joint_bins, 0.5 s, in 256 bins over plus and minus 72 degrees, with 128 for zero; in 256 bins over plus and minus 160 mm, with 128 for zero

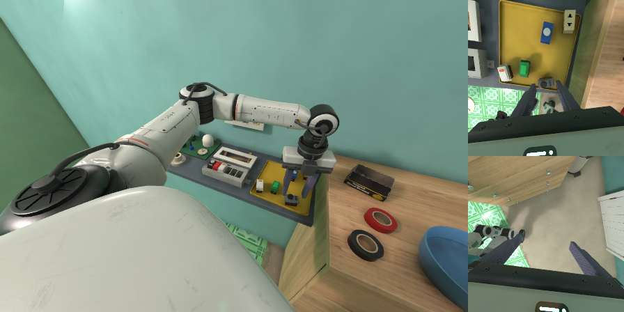R joints 37 108 -24 104 107 -100 7, 307 -523 1064, 0 0 -100, 0 -100 0, 128. L joints 94 44 -95 96 -88 87 -85, 486 218 925, 0 1 -100, 68 -74 0, 52. Torso joints 360. Base. Head 53 38. Camera 122 69 1342, 47 63 -62, 80 -60 0

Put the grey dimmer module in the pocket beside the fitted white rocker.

128 128 128 128 128 128 128 255 123 128 127 128 125 123 128 24 128 128 128 128 128 128
